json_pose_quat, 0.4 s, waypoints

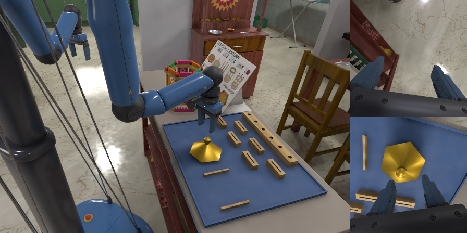R 375 -381 946, 3 0 -100, 35 94 1, 52. L 482 418 1041, 0 0 -100, 0 100 0, 94. Base. Camera -376 -631 1535, 72 38 -57, 49 -87 3
{"right": {"position": [0.375, -0.381, 0.946], "rotation": [0.015, 0.177, 0.984, 0.002], "gripper": 0.052}, "left": {"position": [0.482, 0.418, 1.041], "rotation": [0.000, 0.000, -1.000, 0.000], "gripper": 0.094}, "base": [0.000, 0.000, 0.000]}

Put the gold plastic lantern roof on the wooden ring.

{"right": {"position": [0.366, -0.395, 0.925], "rotation": [0.001, 0.173, 0.985, -0.001]}}
